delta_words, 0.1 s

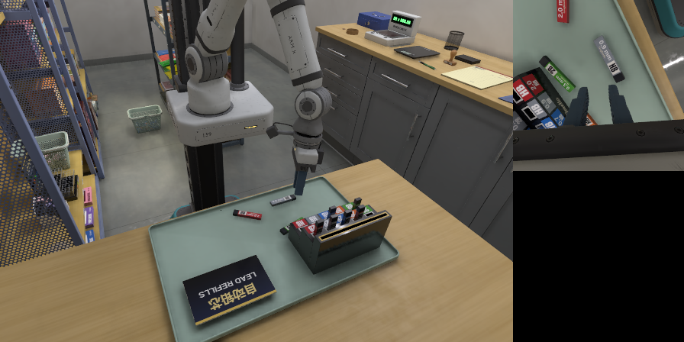R 123 532 626, -7 98 -18, 2 18 98, 26. Base. Camera 1460, 1 61 79, 100 -2 0

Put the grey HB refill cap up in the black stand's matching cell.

R left 7 down 4 away 7 tipaway 2 ccw 10 tipleft 11
